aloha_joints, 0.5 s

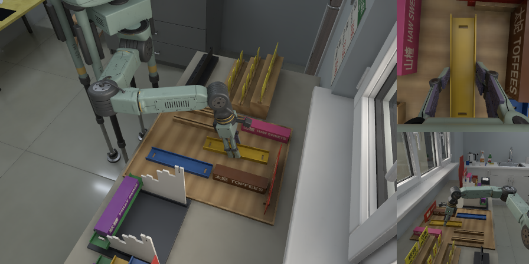R joints 56 97 -84 104 -88 76 19, 787 9 32, 28 16 -95, 50 -87 0, 53. Torso joints 618. Base. Camera 1171 -540 897, -47 44 -76, 69 73 0
[0.975, 1.701, -1.471, 1.814, -1.530, 1.329, 0.339, 0.44, 0.618, 0.000, 0.000, 0.000]

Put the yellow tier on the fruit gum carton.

[1.051, 1.748, -1.409, 1.840, -1.474, 1.375, 0.390, 0.39, 0.618, 0.000, 0.000, 0.000]
